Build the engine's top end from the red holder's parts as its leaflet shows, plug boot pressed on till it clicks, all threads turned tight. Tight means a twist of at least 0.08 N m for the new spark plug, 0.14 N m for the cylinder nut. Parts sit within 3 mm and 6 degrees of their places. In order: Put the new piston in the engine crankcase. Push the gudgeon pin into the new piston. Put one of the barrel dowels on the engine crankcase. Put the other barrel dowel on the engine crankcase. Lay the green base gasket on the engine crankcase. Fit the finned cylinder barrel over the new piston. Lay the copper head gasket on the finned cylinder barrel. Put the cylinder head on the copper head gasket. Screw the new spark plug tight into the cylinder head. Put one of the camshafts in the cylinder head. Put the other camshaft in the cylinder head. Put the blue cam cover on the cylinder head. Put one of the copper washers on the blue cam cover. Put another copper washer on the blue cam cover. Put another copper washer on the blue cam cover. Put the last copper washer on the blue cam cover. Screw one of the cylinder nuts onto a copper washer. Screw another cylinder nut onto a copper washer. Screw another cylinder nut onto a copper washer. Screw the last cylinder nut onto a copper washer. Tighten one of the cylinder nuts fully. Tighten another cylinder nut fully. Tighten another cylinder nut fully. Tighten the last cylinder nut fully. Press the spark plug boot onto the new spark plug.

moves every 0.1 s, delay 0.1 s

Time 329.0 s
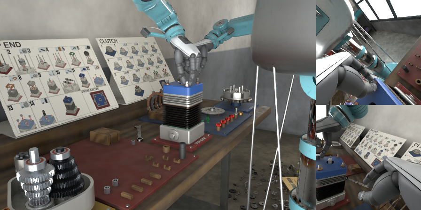C513 R531529524486586451402482495021t515529625i521565625m504565625e611476505 L520532471501600500444500583000t515464624i516441626m507456563e494465430

L500500500500518500500
hold
hold
Lt502486495
L500500500500498500500t501493498i501508498
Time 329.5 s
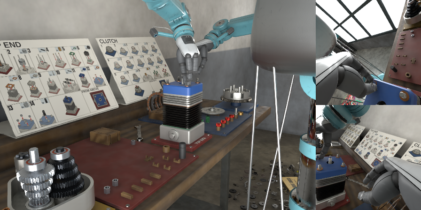C513 R531529524486586451402481495021t515529625i521565625m504565625e611476505 L520532471501600500467500594000t515464624i516441626m507456563e496465432

L499500500500495500500t500501500i500499500e497497499
L499500500500489500500
L500500500500481500500t500501500i500498500
L500500499500467500500t501502500i500498500
L500500499500456500500t501503500i500497500
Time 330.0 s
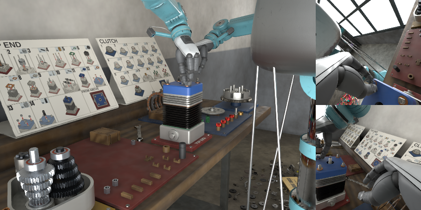C513 R531529524486586451402481495021t515529625i521565625m504565625e611476505 L520532471500600500447500585004t515466624i516439626m507456563e493465428

L499500499500451500500t501507500i499495500m500502503
L500500500500450500500m500501507e480505461
L500500500500450500500t500504500m499501509
L500500499500450500500t500501500
L500500499500450499500m500499504
